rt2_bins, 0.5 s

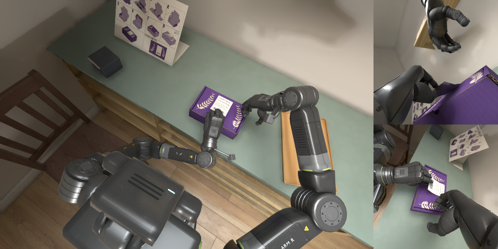R 581 -132 966, -6 -19 -98, 30 93 -21, 43, tips 15 17 125, 21 76 126, 4 75 125, -12 76 122, -27 78 110. L 566 2 903, 84 36 -41, -41 -8 -91, 0, tips 16 -41 124, 17 -51 125, 6 -46 63, -10 -43 56, -22 -42 51. Base. Camera 158 -49 1602, 37 17 -91, 53 -85 5

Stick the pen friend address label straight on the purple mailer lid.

0 128 128 128 128 128 128 141 128 128 128 128 128 128 128 128 128 128 128 128 128 128 128 128 128 127 128 128 128 255 128 128 128 128 128 128 128 128 128 128 128 128 128 128 128 128 128 128
